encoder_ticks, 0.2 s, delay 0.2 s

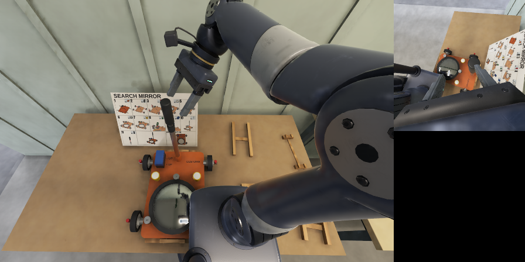R joints -16 6 89 34 93 76, 323 205 492, -28 50 -82, 87 49 0, 72. Torso joints 575. Base. Head 0 57. Camera 10 153 828, 54 0 -84, 0 -100 0
1867,2114,3065,2436,3110,2909,72,575,0,0,2048,2048,2697

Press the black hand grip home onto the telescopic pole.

1900,2014,3138,2432,3153,2897,79,575,0,0,2048,2047,2697
